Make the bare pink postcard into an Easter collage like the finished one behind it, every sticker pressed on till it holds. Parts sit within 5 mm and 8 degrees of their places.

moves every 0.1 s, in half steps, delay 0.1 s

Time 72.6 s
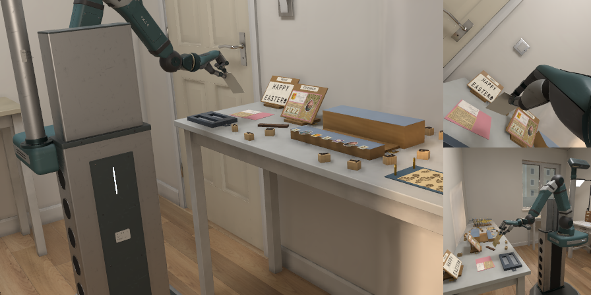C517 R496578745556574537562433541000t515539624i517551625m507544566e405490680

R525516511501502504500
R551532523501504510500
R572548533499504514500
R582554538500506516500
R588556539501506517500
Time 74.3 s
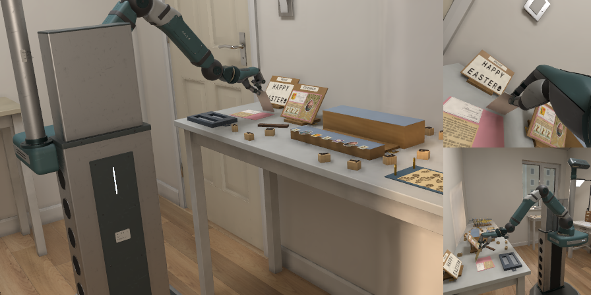C517 R528599759542584534577447536000t515539624i517551625m507544566e432508695

R476522484519502476500
R480520486516502479500
R487516490511500488500
R493510495503500497500
R495506494497500505500
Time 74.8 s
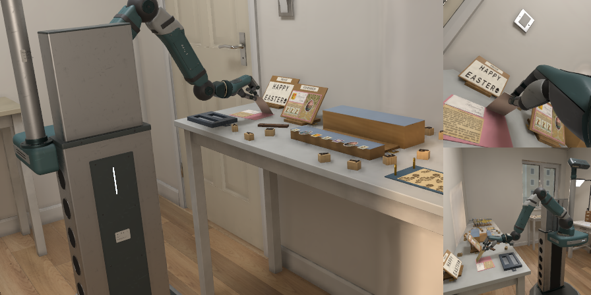C517 R523604756556570545566430526000t515539624i517551625m507544566e436513697

R496504493492500509500
R496508493486500517500
R496512495481500524500
R497516497478498529500
R499520498476498531500
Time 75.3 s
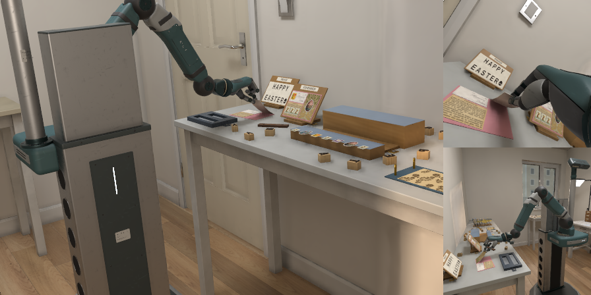C517 R522606754549578539573439531000t515539624i517551625m507544566e434510696

R502522499475498529500
R504524502475496529500
R505526503478496526500
R504524505482496523500t502505499i500497499
R503514503490498513500t501502500i500499500
